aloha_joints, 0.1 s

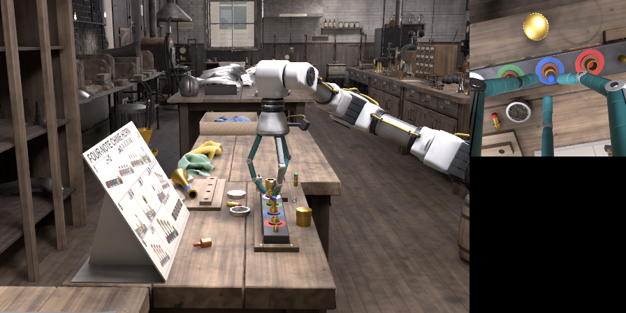R joints 133 50 -87 103 112 -106 13, 632 -246 97, 0 2 -100, 72 69 1, 30, tips 0 -21 199, 18 11 199, -18 10 200. Torso joints 128. Base. Camera 818 1033 471, -7 -97 -22, -100 7 -1
[2.327, 0.874, -1.515, 1.802, 1.947, -1.857, 0.235, 0.17, 0.000, -0.021, 0.199, 0.018, 0.011, 0.199, -0.018, 0.010, 0.200, 0.128, 0.000, 0.000, 0.000]

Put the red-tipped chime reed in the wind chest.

[2.388, 0.889, -1.605, 1.676, 1.923, -1.862, 0.364, 0.17, 0.000, -0.022, 0.199, 0.018, 0.011, 0.199, -0.019, 0.010, 0.199, 0.128, 0.000, 0.000, 0.000]
